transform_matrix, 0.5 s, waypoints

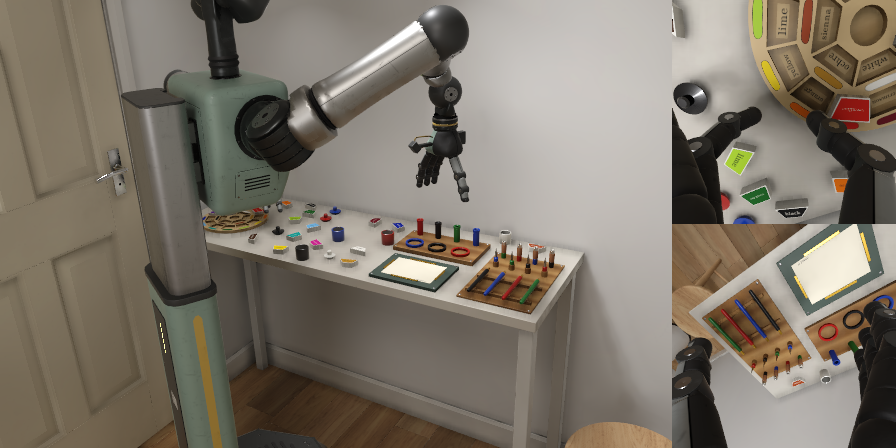R 523 -155 274, 0 0 -100, 0 100 0, 126, tips 0 -75 145, 23 74 147, 0 74 147, -23 74 147. L 315 553 66, -16 -2 -99, 7 100 -3, 39, tips 0 29 145, 23 -99 132, 0 -28 147, -23 -101 131. Base. Camera -398 -1347 797, 43 82 -38, 88 -48 -6
right matrix: -1.000 -0.001 0.002 0.523 -0.001 1.000 0.002 -0.155 -0.002 0.002 -1.000 0.274; gripper: 0.126; thumb: 0.000 -0.075 0.145; index: 0.023 0.074 0.147; middle: 0.000 0.074 0.147; ring: -0.023 0.074 0.147
left matrix: -0.985 0.067 -0.159 0.315 0.071 0.997 -0.021 0.553 0.157 -0.032 -0.987 0.066; gripper: 0.039; thumb: 0.000 0.029 0.145; index: 0.023 -0.099 0.132; middle: 0.000 -0.028 0.147; ring: -0.023 -0.101 0.131
base: 0.000 0.000 0.000

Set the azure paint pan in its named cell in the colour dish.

right matrix: -1.000 -0.001 0.002 0.522 -0.001 1.000 0.002 -0.155 -0.002 0.002 -1.000 0.274
left matrix: -0.980 0.084 0.182 0.398 0.075 0.996 -0.055 0.410 -0.186 -0.040 -0.982 0.049; thumb: 0.000 0.030 0.145; index: 0.023 -0.103 0.128; ring: -0.023 -0.102 0.129
